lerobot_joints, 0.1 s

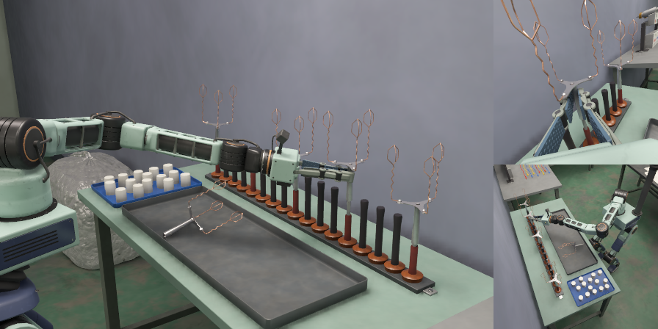R joints -29 101 -82 97 1 -15 98, 670 -397 201, 58 -80 -15, -81 -58 0, 13. Torso joints 302. Base. Camera -505 -1156 696, 70 64 -32, 67 -74 -2
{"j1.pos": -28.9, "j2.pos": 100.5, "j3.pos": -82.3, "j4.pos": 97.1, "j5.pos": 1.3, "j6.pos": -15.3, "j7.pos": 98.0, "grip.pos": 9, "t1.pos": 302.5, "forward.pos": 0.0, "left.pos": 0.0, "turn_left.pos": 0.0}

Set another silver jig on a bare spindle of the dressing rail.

{"j1.pos": -28.8, "j2.pos": 102.9, "j3.pos": -82.0, "j4.pos": 96.3, "j5.pos": 3.3, "j6.pos": -15.1, "j7.pos": 98.2, "grip.pos": 0, "t1.pos": 302.5, "forward.pos": 0.0, "left.pos": 0.1, "turn_left.pos": 0.0}
